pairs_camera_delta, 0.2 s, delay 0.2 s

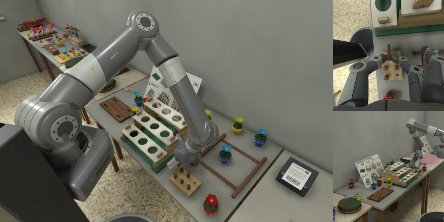R 52 235 887, -26 59 77, 81 -30 51, 10, tips 0 -17 175, 30 94 176, 0 16 178, -30 95 176. Base. Camera 856, -6 -77 -63

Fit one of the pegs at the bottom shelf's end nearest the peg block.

position x=-26 y=+3 z=+23 rotation rx=+20.3 ry=-8.3 rz=+3.4 grip=-10 thumb thumb_x=+0 thumb_y=+13 thumb_z=-6 index index_x=+0 index_y=+0 index_z=+0 middle middle_x=+0 middle_y=-22 middle_z=-10 ring ring_x=+0 ring_y=+0 ring_z=+0 | base forward=+0 left=+0 turn_left=+0.0
